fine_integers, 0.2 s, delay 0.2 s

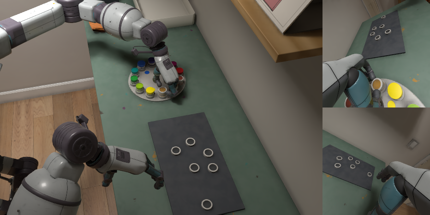R 681 -306 227, 0 0 -100, 100 0 0, 119, tips 21 -14 152, 30 130 154, 6 130 155. L 808 236 40, -10 12 -99, -64 75 16, 19, tips 24 -31 133, 25 -85 135, 9 -56 78. Base. Camera 732 -805 1088, 4 67 -74, 100 -6 0
68050,-30612,22673,22210,22210,9,11900,2140,-1373,15186,3012,12959,15356,574,13025,15452,80781,23556,3973,10661,-28944,-2330,1881,2425,-3141,13347,2543,-8502,13512,865,-5623,7825,0,0,0

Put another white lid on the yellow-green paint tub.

68048,-30613,22672,22210,22210,8,11900,2124,-1353,15192,3017,12965,15394,572,13023,15453,80775,23562,3964,10660,-28942,-2329,2624,2426,-2581,13397,2446,-9074,13510,866,-5388,8967,-14,14,-2
